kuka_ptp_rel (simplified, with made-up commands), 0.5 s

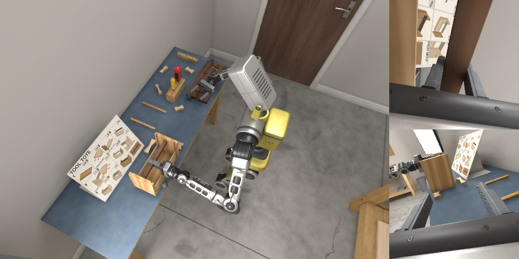R joints 48 68 -78 95 8 47 -126, 453 -187 167, 34 94 0, 94 -34 0, 78. L joints -14 38 7 110 3 -8 -54, 509 378 166, 100 -4 0, 0 0 100, 32. Torso joints 447. Base. Camera 94 834 1473, 18 -49 -85, -93 -38 3

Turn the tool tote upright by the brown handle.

R: PTP_REL {A1 0.08, A2 -0.08, A3 -0.03, A4 -0.05, A5 -0.07, A6 -0.07, A7 0.12}
L: PTP_REL {A1 0.04, A2 -0.44, A3 -0.33, A4 -0.86, A5 -0.59, A6 0.62, A7 -0.42}
L: GRIP(59.7)
